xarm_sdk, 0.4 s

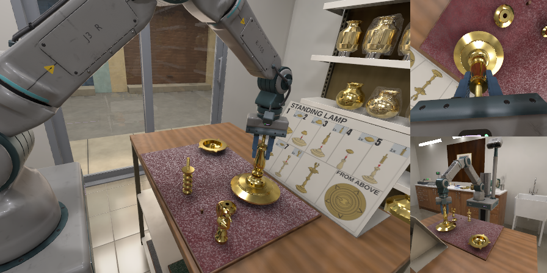R 646 -9 156, 1 0 -100, -73 69 0, 29. Camera 197 -387 447, 49 77 -40, 85 -52 6
arm.set_servo_cartesian([645.8, -9.4, 155.9, -179.9, 0.3, -133.4])
arm.set_gripper_position(221)

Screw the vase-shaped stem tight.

arm.set_servo_cartesian([642.5, -12.0, 153.8, -180.3, 0.1, -191.6])
arm.set_gripper_position(142)
